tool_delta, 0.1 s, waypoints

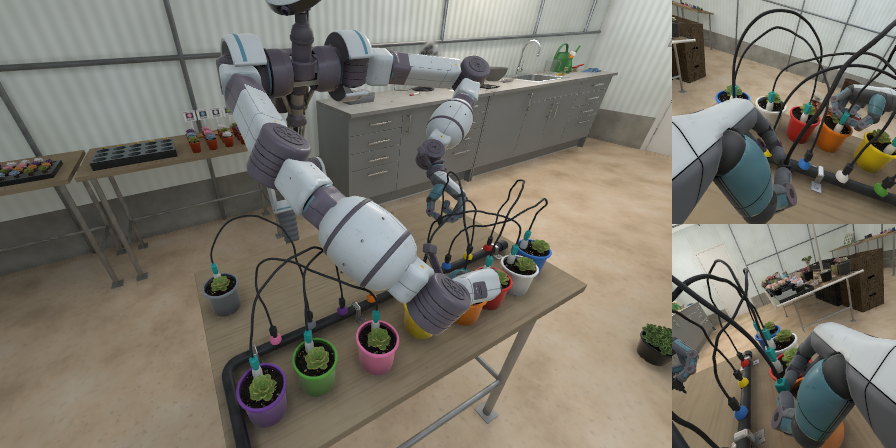R 300 531 562, 7 61 79, 100 -6 -4, 0, tips 25 44 133, 27 72 135, 9 56 78. L 312 517 801, -40 71 -58, -82 0 57, 0, tips 25 -44 133, 28 -72 136, 9 -56 79. Base. Camera 637, -2 54 84, 100 3 0

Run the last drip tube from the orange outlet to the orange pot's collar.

R490500510500501501501t504526484i505476484m500501499 L499499501500500500501t502489496i502513492m500500499 B500500500
